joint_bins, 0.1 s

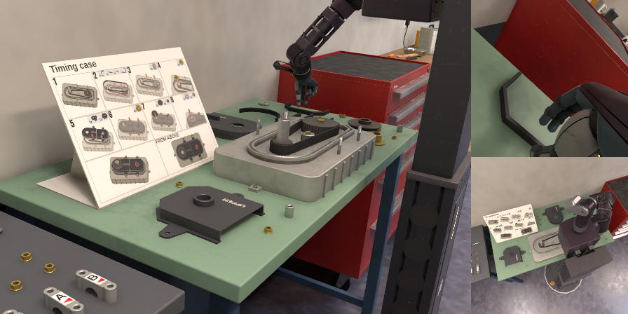R joints 66 47 -122 70 53 -63 143, 439 -419 40, 0 0 -100, 0 -100 0, 24, tips 13 20 105, 20 56 106, 5 57 105, -8 33 56, -18 32 51. Torso joints 883. Base. Camera -265 1258 455, 47 -82 -33, -86 -51 7

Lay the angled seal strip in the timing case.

128 128 128 128 128 128 128 19 129 136 126 127 124 127 128 124 126 128 127 127 128 128 127 128 128 128 128
